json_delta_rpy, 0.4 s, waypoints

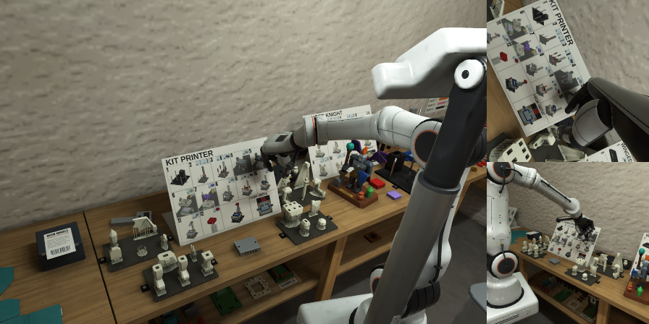R 628 123 195, 28 -25 -93, 77 64 7, 19, tips 21 38 176, 22 95 178, 9 61 106, -14 57 94, -31 55 85. Base. Camera -382 518 853, 83 -22 -51, -22 -97 6

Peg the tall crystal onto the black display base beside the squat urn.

{"arm": {"position": {"x": -66.9, "y": 134.8, "z": -21.9}, "rotation": {"roll": 0.2, "pitch": 1.1, "yaw": 6.5}, "thumb": {"thumb_x": 0.1, "thumb_y": -0.1, "thumb_z": 0.0}, "index": {"index_x": -0.2, "index_y": -1.1, "index_z": -0.1}, "middle": {"middle_x": -0.1, "middle_y": 0.2, "middle_z": 0.3}, "ring": {"ring_x": -0.1, "ring_y": -0.7, "ring_z": -0.8}, "little": {"little_x": 0.3, "little_y": 0.0, "little_z": 0.1}}}
